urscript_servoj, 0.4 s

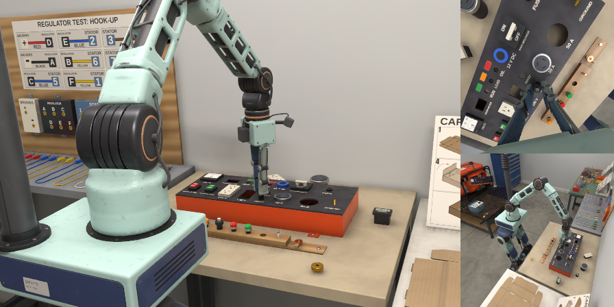R joints -10 43 -16 95 16 44 32, 559 -14 103, 0 0 -100, -71 -71 0, 20. Torso joints 417. Base. Camera -578 -494 560, 86 43 -28, 43 -90 -6
servoj([-0.1821, 0.7549, -0.2858, 1.6591, 0.2771, 0.7699, 0.5562])
rq_move(218)
set_torso([0.417])
set_base([0.000, 0.000, 0.0000])

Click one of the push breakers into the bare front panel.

servoj([-0.1777, 0.7737, -0.2797, 1.6595, 0.2827, 0.7506, 0.5526])
rq_move(238)
